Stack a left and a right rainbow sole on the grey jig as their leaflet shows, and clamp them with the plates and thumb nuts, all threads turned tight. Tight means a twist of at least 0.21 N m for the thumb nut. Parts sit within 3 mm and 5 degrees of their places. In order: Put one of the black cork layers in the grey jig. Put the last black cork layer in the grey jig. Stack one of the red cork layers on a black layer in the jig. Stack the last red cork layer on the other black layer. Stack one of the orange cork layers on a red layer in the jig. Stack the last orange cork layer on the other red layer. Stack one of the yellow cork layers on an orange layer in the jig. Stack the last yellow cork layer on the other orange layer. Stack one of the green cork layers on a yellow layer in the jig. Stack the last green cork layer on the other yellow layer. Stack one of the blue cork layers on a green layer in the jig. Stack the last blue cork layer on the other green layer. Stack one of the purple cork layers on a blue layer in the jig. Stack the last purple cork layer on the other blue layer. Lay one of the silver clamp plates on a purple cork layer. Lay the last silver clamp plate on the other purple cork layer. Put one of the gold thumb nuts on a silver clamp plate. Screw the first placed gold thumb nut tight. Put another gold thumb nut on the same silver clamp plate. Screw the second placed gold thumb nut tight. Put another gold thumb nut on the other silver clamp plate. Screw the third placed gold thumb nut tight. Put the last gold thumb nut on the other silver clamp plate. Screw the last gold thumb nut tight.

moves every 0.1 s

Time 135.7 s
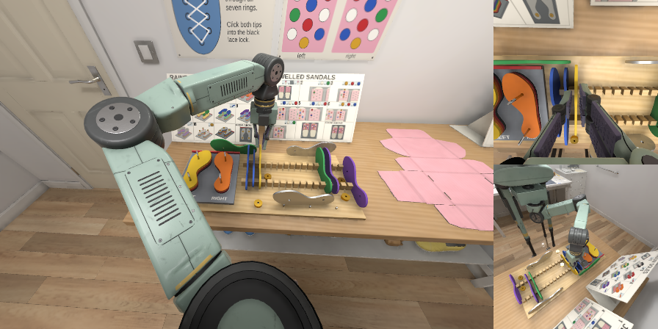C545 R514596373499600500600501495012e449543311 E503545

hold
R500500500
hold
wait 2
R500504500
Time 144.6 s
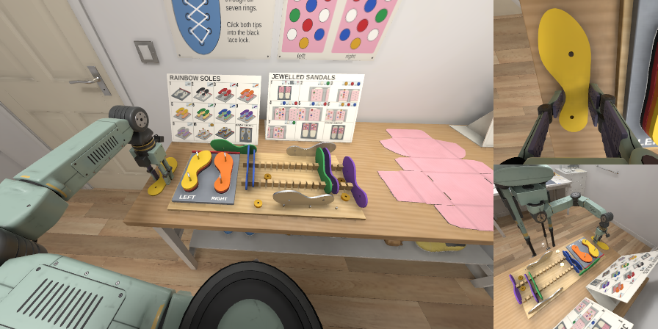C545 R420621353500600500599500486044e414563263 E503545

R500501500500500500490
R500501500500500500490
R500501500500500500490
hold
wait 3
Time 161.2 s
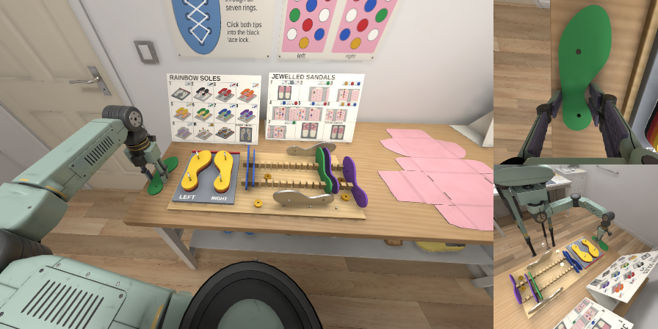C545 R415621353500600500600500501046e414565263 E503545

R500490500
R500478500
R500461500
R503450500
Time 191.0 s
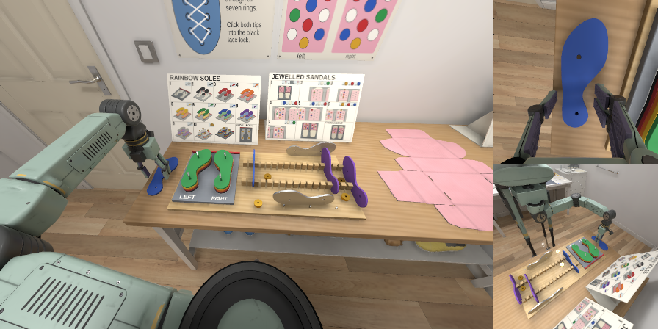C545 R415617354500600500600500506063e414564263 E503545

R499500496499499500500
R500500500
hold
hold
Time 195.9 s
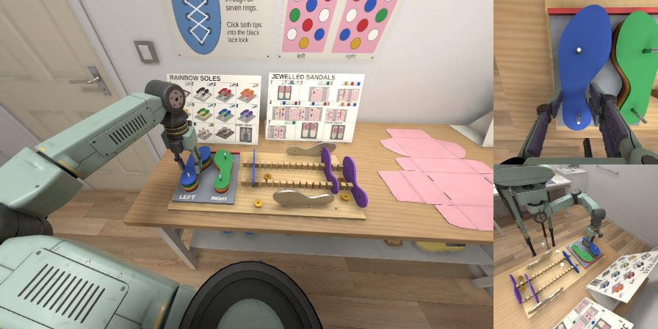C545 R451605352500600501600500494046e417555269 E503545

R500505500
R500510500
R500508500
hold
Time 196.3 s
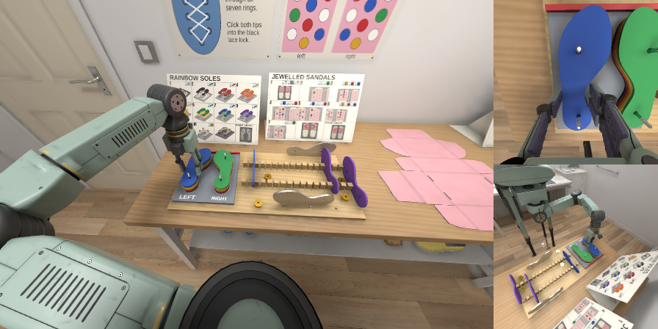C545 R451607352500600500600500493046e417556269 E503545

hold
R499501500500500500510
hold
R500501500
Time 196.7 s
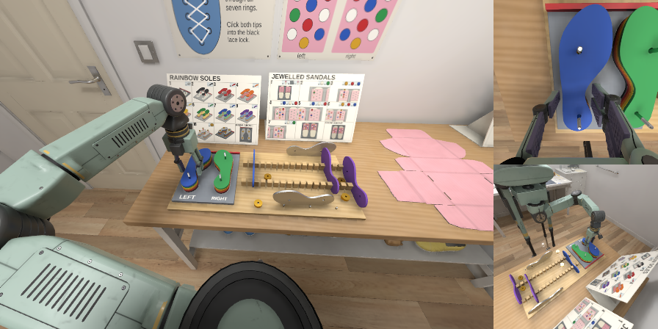C545 R451608352500600500600500493056e417557269 E503545

hold
hold
hold
R500489500
R501477500500501500460
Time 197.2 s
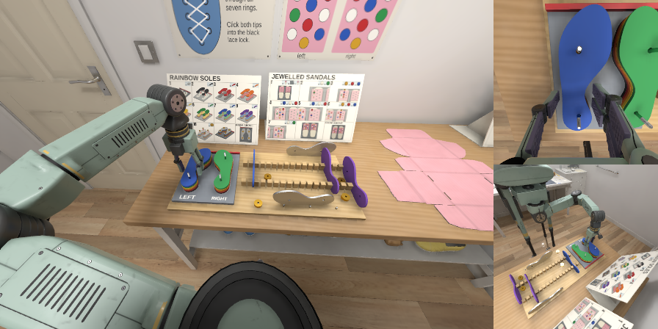C545 R451606352500600500600500493056e417556269 E503545

R505465500500508500460
R509462499500515500460
R515472499500524500461
R520486498500532500500
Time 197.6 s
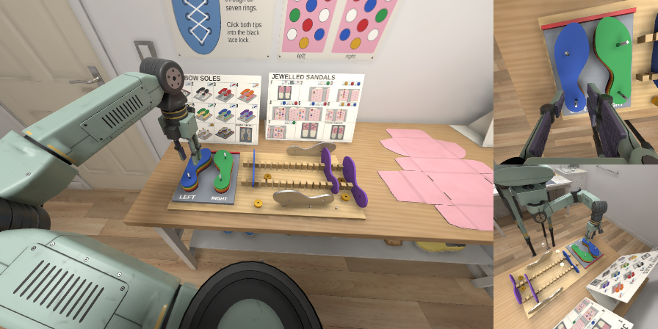C545 R454592352500600501596500472034e419551270 E503545

R522496498499536500500
R523499498500537500500
R523500498500536500500e504495507
R522501498500535500500e505493507
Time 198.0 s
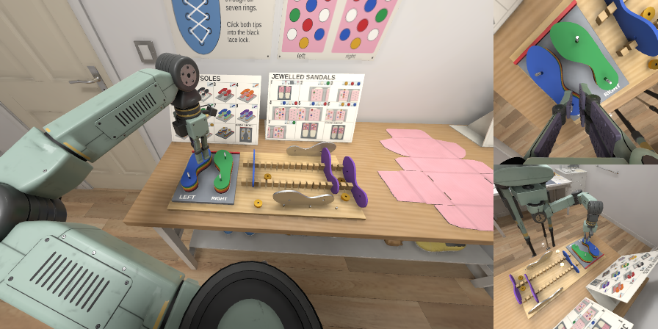C545 R464591351500600500569500427012e420552274 E503545

R522500498500535500500
R523500498500536500500
R522500498500536500500e504499510
R522500498499536500500e506493509
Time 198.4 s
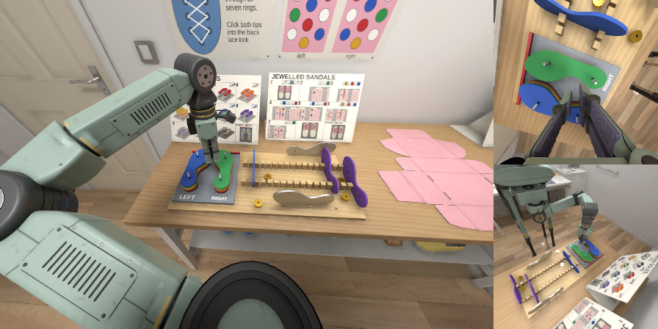C545 R474591350500600501523501403012e422552279 E503545

R523500497499536500500e505498511
R523501498500535499500e504506514
R522500498500537499500e504506514
R522500498500536500500e507495510
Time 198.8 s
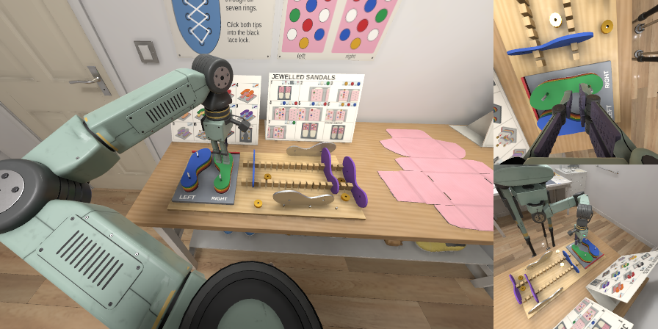C545 R483591349500600500469500405012e424552284 E503545

R522500498500536500500e507494510
R522500498500535500500
R522500498500535500500
R522500498500535500500e508501514
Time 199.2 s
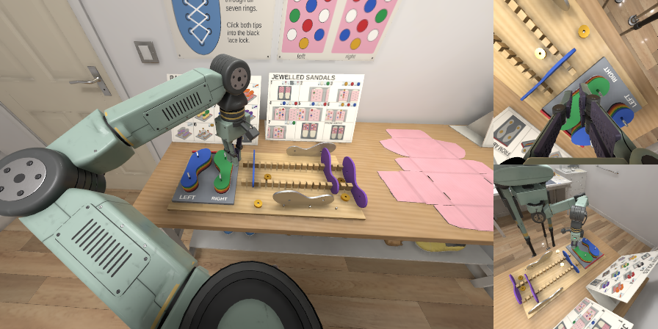C545 R493591348500600500425500433012e427553290 E503545

R523500498500536500500e509493510
R523500497500536500500e509498513
R522503497500536500500e508508517
R520506498500534499500e508510517
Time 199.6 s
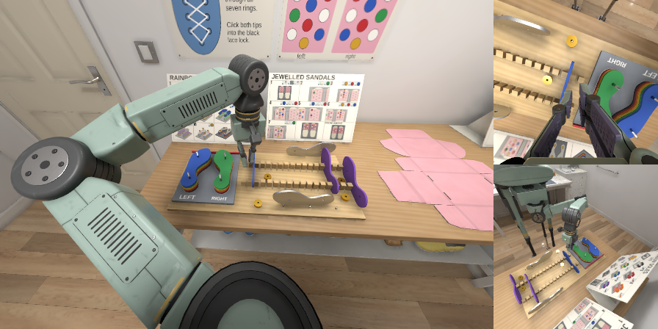C545 R502592347500600500402500480012e431552296 E503545

R515511499500525500500e505503509
R508514499500513500500e503495501
R504510499500505500500e501494498
R501504500e500497498
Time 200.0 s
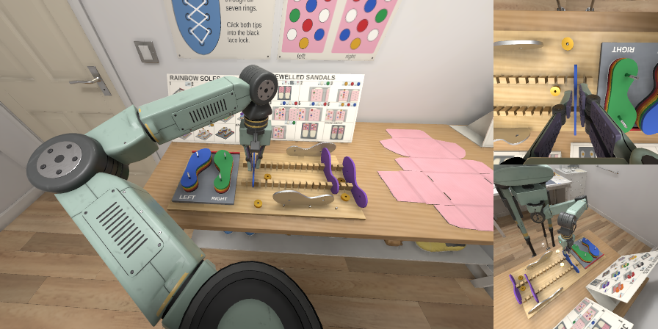C545 R507596346500600500400500505012e432552298 E503545

hold
hold
R500499500
hold
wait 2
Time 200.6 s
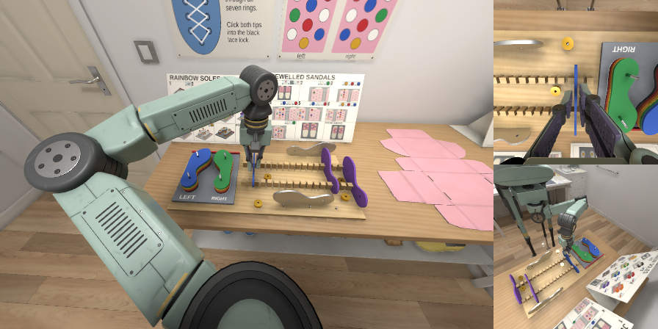C545 R507596346500600500400500505012e432552298 E503545

R500504500
R500508500
R500512500
R500514500499500499500
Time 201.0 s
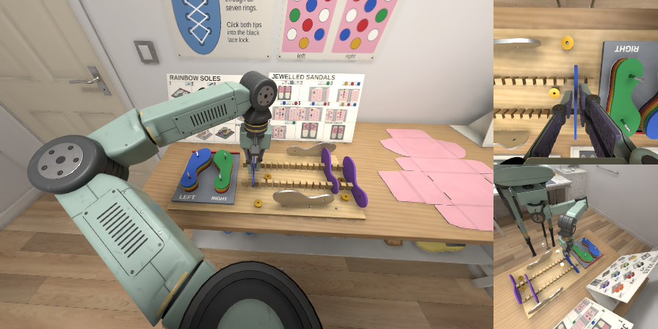C545 R507600346500600500400500505012e432553298 E503545

R500513500
R500511500500500500500
R500506500
hold
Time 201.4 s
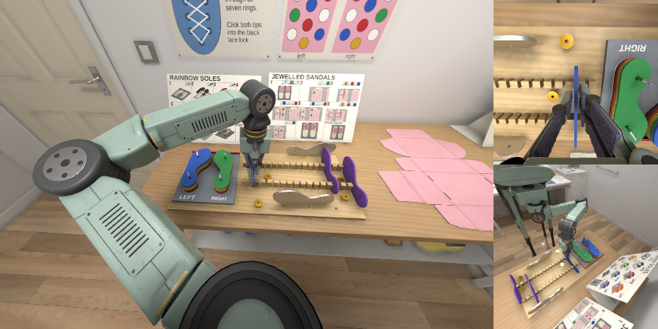C545 R507604346500600500400500505012e431556298 E503545

hold
R500500500500500500488
hold
hold
hold
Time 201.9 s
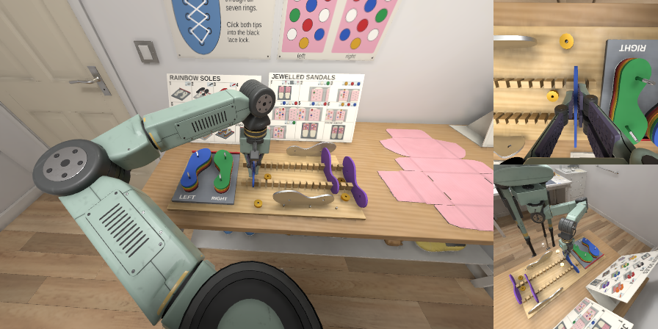C545 R507604346500600500400500505006e431556298 E503545

hold
hold
hold
hold
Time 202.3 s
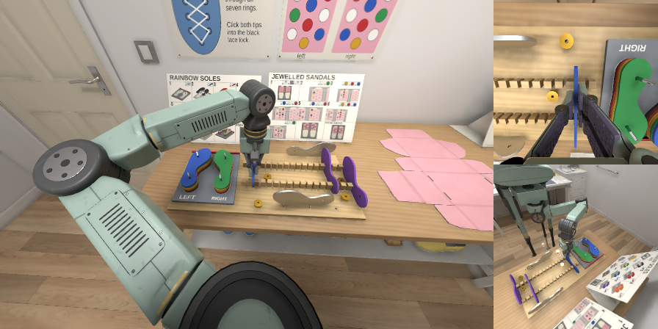C545 R507604346500600500400500505005e431556298 E503545

R500489500
R500475500
R500460500
R500452500
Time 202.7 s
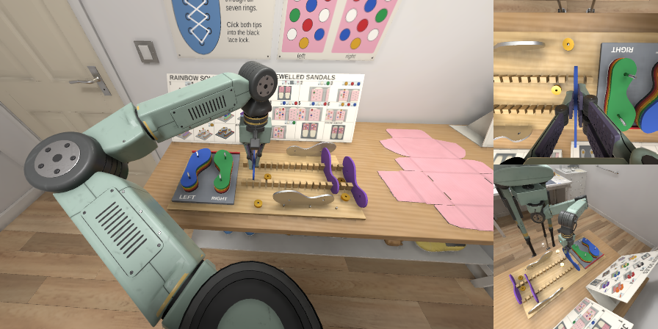C545 R507592347500600500400500505005e433551298 E503545

R500458500
R500471500
R500487500
hold
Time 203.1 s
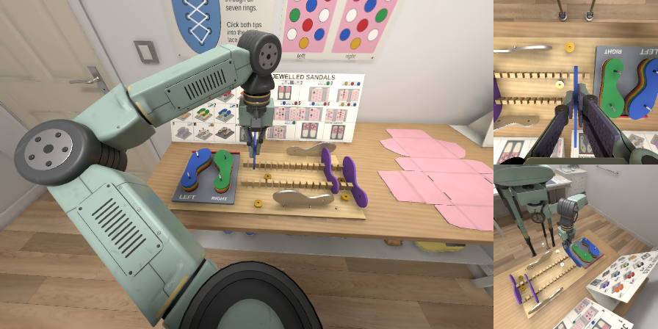C545 R507581346500600500400500505005e435546298 E503545

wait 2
R500499500
R498498501500499500500
R492498502500493500500
R485499504499485501500e496492489
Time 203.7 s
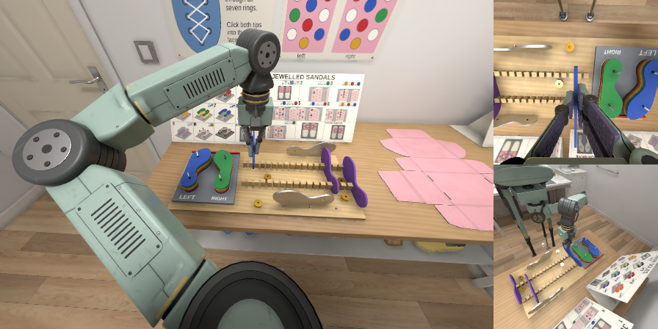C545 R505581347500600500400500501005e435545297 E503545

R477500507498475502500
R470500508498468503500
R467500509498466503500
R467499509499466503500
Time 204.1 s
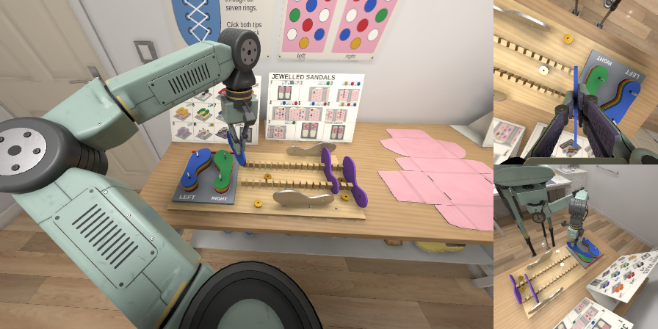C545 R494581350498600496409496459005e433541291 E503545

R467500509499465503500
R467500509498465503500e499488486
R466500509498465502500e499491489
R467499509498465502500e496503496
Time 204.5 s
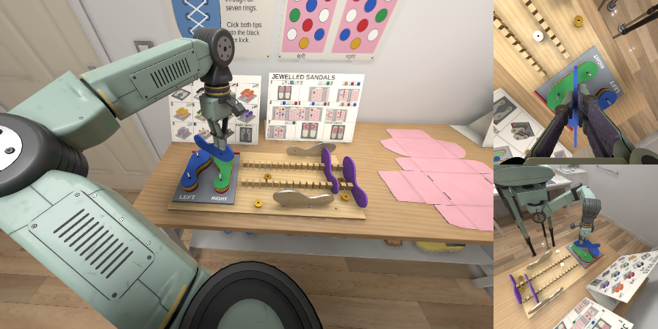C545 R479581354498600492442492419005e432537285 E503545

R467500509498465502500e496506499
R467501510498465502500
R467500510498465502500
R467499509498465501500
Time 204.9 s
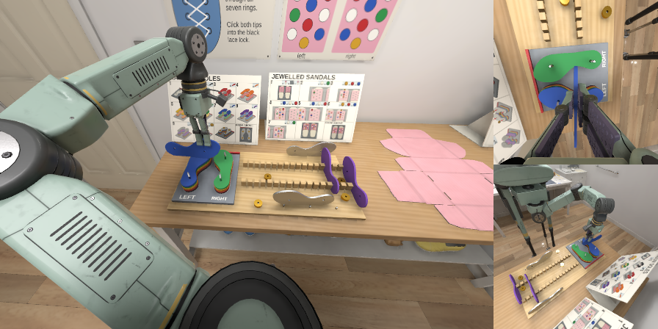C545 R465581358501599487491487401005e431538284 E503545

R468500509497466500500
R467500509497465499500
R467500509498465499500
R467500509498465499500
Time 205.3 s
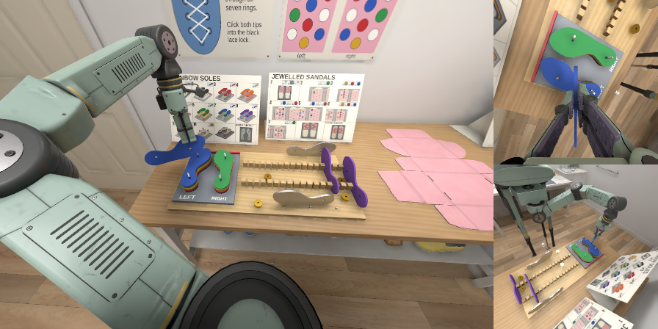C545 R451581362510598486541483410005e430538283 E503545

R468500510498465499500
R467500510498465498500
R467500510498465498500
R466500510498464498500
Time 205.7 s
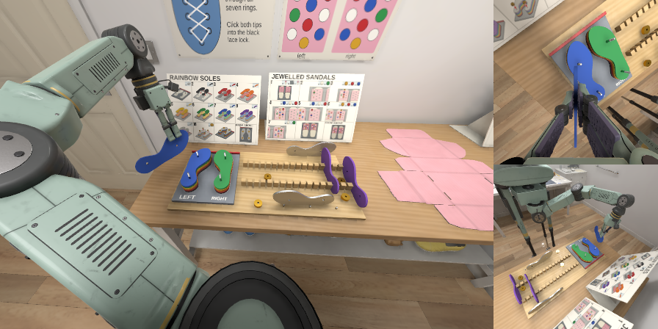C545 R437580366520598490580478444005e430539284 E503545

R468503510498465498500
R469508510497467499500
R475524508498473499500e496507501
R483539506499482499500e491513495
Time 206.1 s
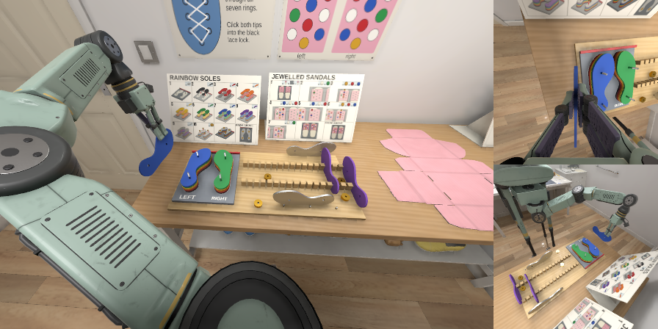C545 R424585370526597497596474487005e429542286 E503545

R491548502500491500500
R497549500
R500538500
R501525500500500500530
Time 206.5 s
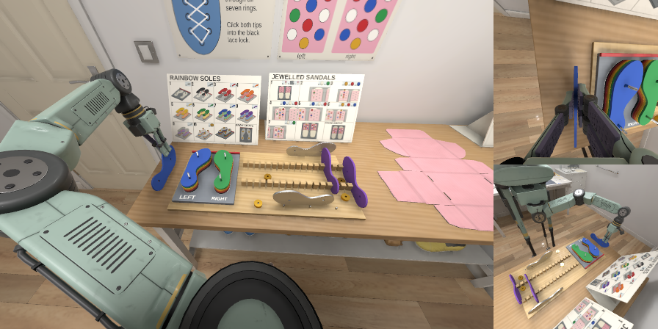C545 R422605371526597499596474495005e424550283 E503545

R500512500
hold
R500500500
hold
